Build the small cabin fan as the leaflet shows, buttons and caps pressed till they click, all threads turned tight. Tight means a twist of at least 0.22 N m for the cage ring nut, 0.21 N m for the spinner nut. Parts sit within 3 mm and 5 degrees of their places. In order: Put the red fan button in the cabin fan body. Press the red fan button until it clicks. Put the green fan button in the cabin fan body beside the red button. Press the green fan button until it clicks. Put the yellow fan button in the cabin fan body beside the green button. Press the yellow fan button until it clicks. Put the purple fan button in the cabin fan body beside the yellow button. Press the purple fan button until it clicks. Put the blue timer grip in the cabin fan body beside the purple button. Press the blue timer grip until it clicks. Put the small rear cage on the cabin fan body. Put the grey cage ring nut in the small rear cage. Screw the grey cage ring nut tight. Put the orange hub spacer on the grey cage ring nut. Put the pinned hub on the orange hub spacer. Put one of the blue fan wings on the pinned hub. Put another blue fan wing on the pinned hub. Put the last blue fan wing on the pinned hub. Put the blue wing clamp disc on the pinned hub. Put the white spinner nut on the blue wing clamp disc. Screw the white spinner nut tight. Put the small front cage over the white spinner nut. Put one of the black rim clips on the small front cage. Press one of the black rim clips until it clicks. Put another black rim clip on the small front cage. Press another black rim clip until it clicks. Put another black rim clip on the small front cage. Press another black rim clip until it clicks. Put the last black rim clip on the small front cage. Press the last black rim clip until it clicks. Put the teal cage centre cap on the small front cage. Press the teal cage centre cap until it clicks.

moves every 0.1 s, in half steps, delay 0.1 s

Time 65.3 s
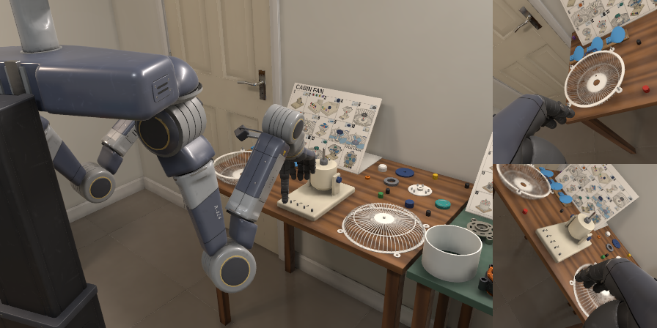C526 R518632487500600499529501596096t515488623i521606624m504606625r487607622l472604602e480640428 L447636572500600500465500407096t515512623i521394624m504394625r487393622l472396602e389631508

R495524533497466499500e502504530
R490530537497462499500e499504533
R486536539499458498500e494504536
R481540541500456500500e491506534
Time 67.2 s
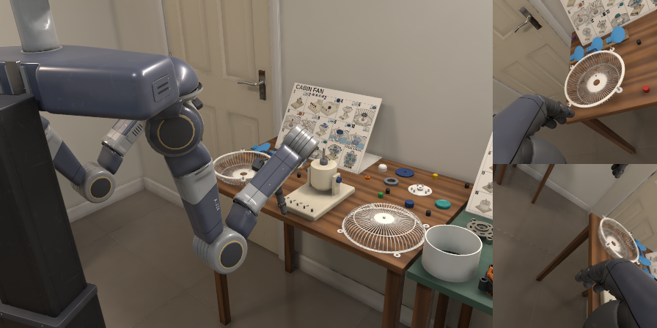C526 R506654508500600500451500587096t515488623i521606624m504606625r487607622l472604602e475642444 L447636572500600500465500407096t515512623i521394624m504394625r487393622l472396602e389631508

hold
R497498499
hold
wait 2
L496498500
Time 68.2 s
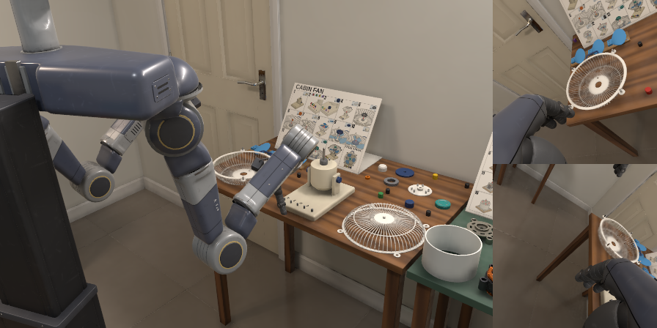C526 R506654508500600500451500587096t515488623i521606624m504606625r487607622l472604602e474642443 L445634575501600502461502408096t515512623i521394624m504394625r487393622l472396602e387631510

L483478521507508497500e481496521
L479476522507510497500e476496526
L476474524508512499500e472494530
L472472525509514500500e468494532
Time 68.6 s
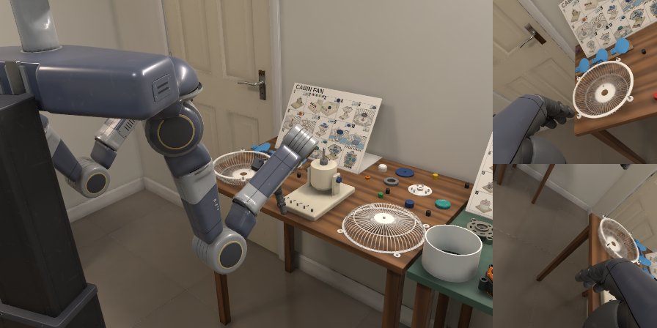C526 R506654508500600500451500587096t515488623i521606624m504606625r487607622l472604602e474642443 L442629580502600507455508411096t515512623i521394624m504394625r487393622l472396602e382630515

L466472528511514500500e462492532
L464474527512514501500e455492531
L458474525512516503500e449490529
L455476522512518503500e444490527
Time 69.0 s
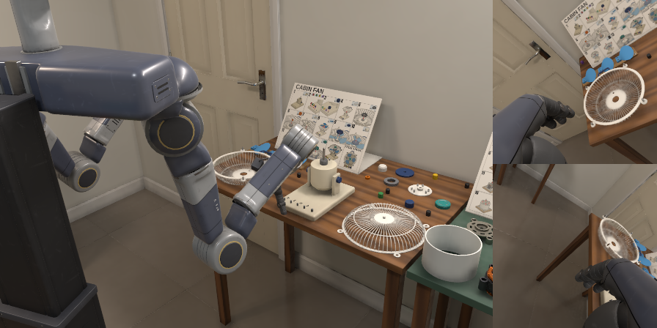C526 R506654508500600500451500587096t515488623i521606624m504606625r487607622l472604602e474642443 L434624586502599516445514418096t515512623i521394624m504394625r487393622l472396602e372628522

L450482520511518506500e437490526
L446488515510518509500e434488523
L443492510508520509500e428486516
L441496504508520509500e423486510
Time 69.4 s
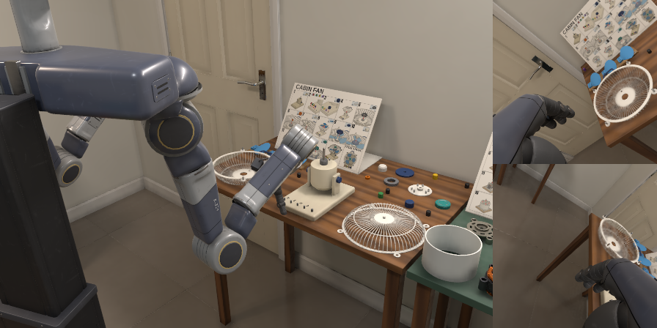C526 R506654508500600500451500587096t515488623i521606624m504606625r487607622l472604602e474642443 L423621590499597524433517428096t515512623i521394624m504394625r487393622l472396602e357626526

L436504500507520510500e421486504
L434512494503520512500e419486499
L433516488501520513500e419484490
L433522481499520512500e419484481
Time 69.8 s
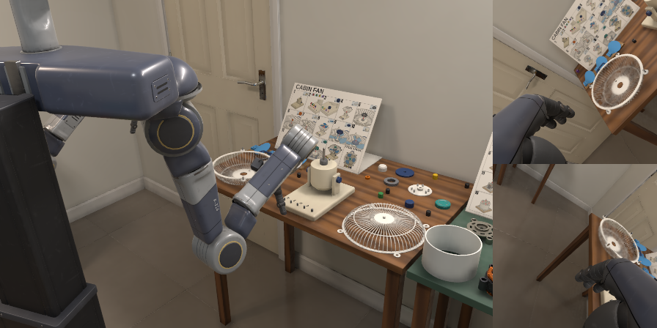C526 R506654508500600500451500587096t515488623i521606624m504606625r487607622l472604602e474642443 L407624589494596528420512441096t515512623i521394624m504394625r487393622l472396602e339623525

L432528475496518511500e419484475
L434532468496516511500e423484468
L436534463493516510500e427484462
L438536458490516507500e431482458
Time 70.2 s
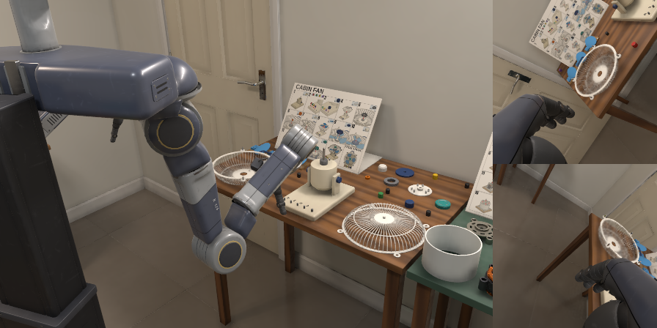C526 R506654508500600500451500587096t515488623i521606624m504606625r487607622l472604602e474642443 L394630582490596526413504451096t515512623i521394624m504394625r487393622l472396602e322620517

L441536451486514504500e438482453
L446534447486512504500e443484451
L451534447487512501500e450484450
L456532445487510499500e456486449
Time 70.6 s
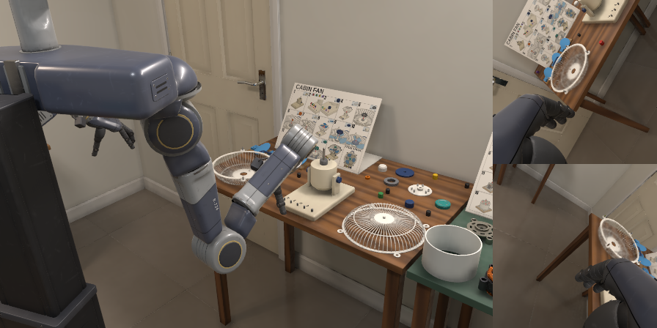C526 R506654508500600500451500587096t515488623i521606624m504606625r487607622l472604602e474642443 L382638571491598518408498460096t515512623i521394624m504394625r487393622l472396602e310616505

L461528445486508498500e462486449
L468524446487506495500e469486450
L474520450487504495500e475488454
L477516453489504496500e480488461
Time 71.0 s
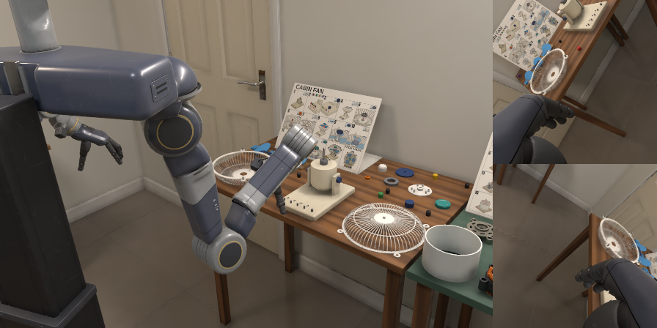C526 R506654508500600500451500587096t515488623i521606624m504606625r487607622l472604602e475642444 L375644559495600508407498464096t515512623i521394624m504394625r487393622l472396602e303614494

L481514458489504496500e482490464
L486512463491502495500e488492468
L491508469493502494500e491492474
L493506475494502496500e494494481
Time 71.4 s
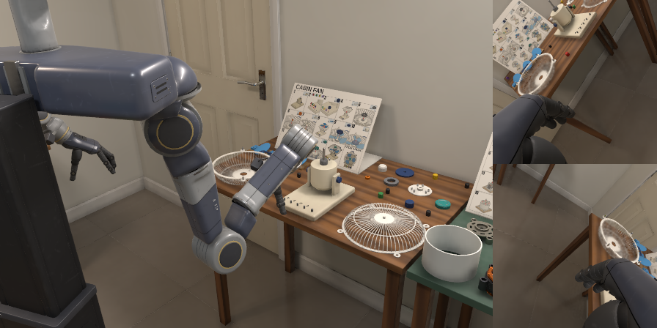C526 R506654508500600500451500587096t515488623i521606624m504606625r487607622l472604602e475642444 L372647550499600502406500467096t515512623i521394624m504394625r487393622l472396602e300612486

L496504482495500498500e494496487
L498502490
hold
hold
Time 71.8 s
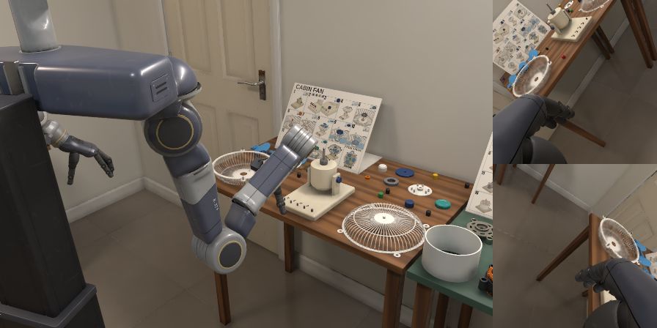C526 R506654508500600500451500587096t515488623i521606624m504606625r487607622l472604602e475642444 L372648549500600500406500467096t515512623i521394624m504394625r487393622l472396602e299611484

hold
hold
L498498496
hold
L500498496
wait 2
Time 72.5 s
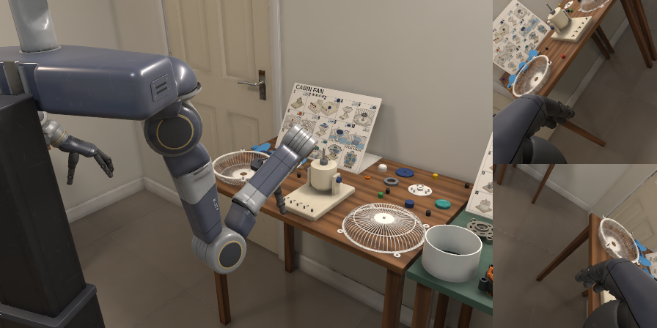C526 R506654508500600500451500587096t515488623i521606624m504606625r487607622l472604602e475642444 L371648548500600500406500467096t515512623i521394624m504394625r487393622l472396602e299611483

hold
Lr500501500
Li501500500m501500500r500518501l500505503
Li502500500r501547490l503533506
Li502500500m502500500r502562461l507560489
Lr502543450l507557460
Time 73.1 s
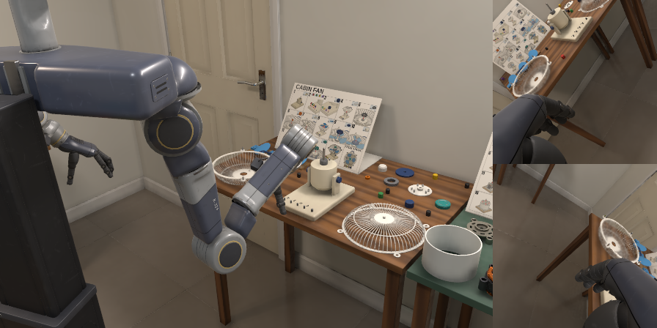C526 R506654508500600500451500587096t515488623i521606624m504606625r487607622l472604602e475642444 L371648548500600500406500467096t515512623i522395624m505394625r488429617l474418609e299611483

Lr501517458l502529455
Ll500504471
Lr501501493l500498489
Lr501500498
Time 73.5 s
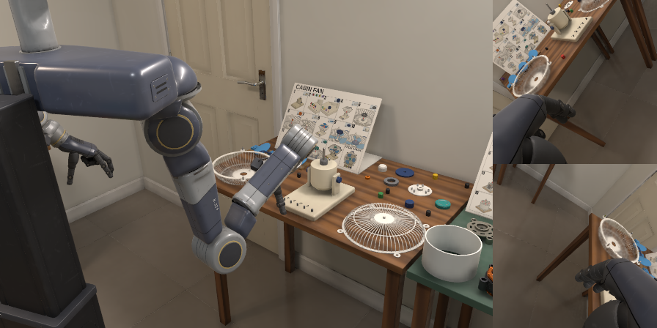C526 R506654508500600500451500587096t515488623i521606624m504606625r487607622l472604602e475642444 L371648548500600500406500467096t515512623i523394624m506394625r489460568l478461563e299611483

Ri499500500m500495500r500499500
Ri497500500m500471496r500482501l500495503 Ll501500499
Ri495500500m501447477r501452490l503467506
Rm502448460r502438461l507440489
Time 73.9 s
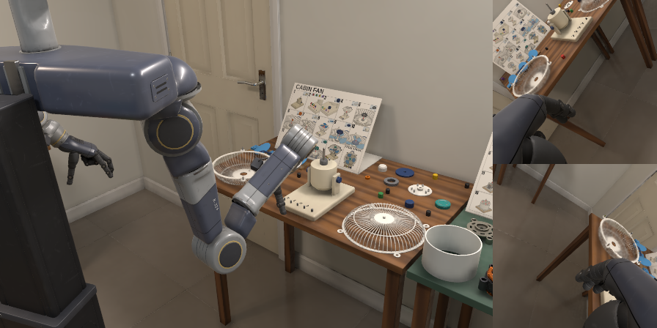C526 R506654508500600500451500587093t515488623i519606624m504586624r488595623l472601604e475642444 L371648548500600500406500467096t515512623i523394624m506394625r490460566l479461560e299611483

Ri497500500m502470456r502457449l507443460
Rm501490472r501483462l502471455
Rr501498481l500496471
Rl500502489
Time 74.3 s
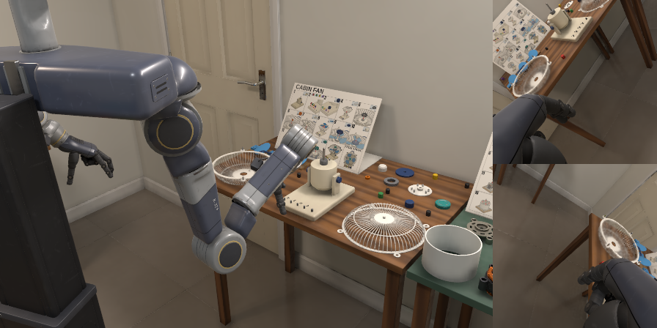C526 R506654508500600500451500587072t515488623i515605624m506544576r490540572l478538566e475642444 L371648548500600500406500467096t515512623i523394624m506394625r490460566l479461560e299611483

Rr500500496
Rm500500499l501500498 B503500499
B508499497
B514497494
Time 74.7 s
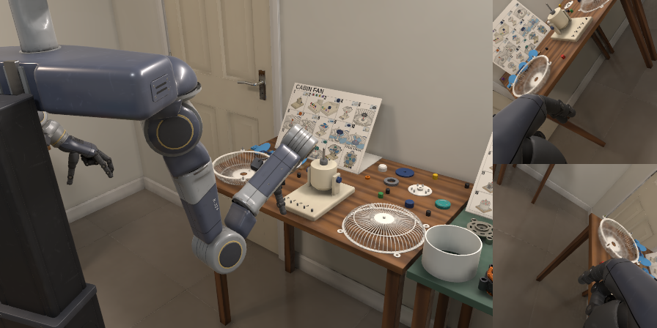C526 R506653509500600500451500587072t515488623i515605624m506544574r490540567l479539560e475642445 L372647549500600500406500467096t515512623i523394624m506394625r490460566l479461560e300611485

B520496491
B526495489
B532494487
B537493484
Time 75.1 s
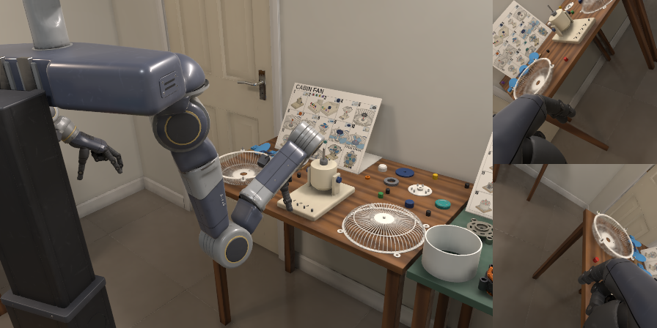C526 R513654514500600500454500589072t515488623i515605624m506544574r490540567l479539560e481642452 L380648558500600500405500470096t515512623i523394624m506394625r490460566l479461560e307611498

B541492482
B545491481
B550490479
B553490477
